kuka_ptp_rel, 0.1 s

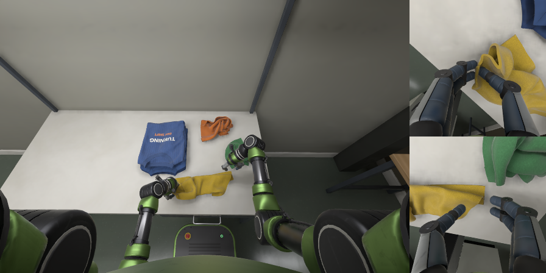R joints 1 4 84 41 -101 75, 462 -151 906, -2 5 -100, 30 -95 -5, 44, tips 0 -31 145, 12 30 147, -12 30 147. L joints 0 -25 103 33 -51 124, 339 175 858, 0 0 -100, 76 -65 0, 1, tips 0 8 145, 12 -9 147, -12 -10 147. Torso joints 803. Base. Head 0 57. Camera 102 0 1795, 54 0 -84, 0 -100 0

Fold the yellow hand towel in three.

R: PTP_REL {A1 0.07, A2 -1.09, A3 2.55, A4 -0.01, A5 1.47, A6 3.89}
L: PTP_REL {A1 0.11, A2 -0.21, A3 1.95, A4 -0.56, A5 -1.67, A6 0.88}
L: GRIP(0.0)
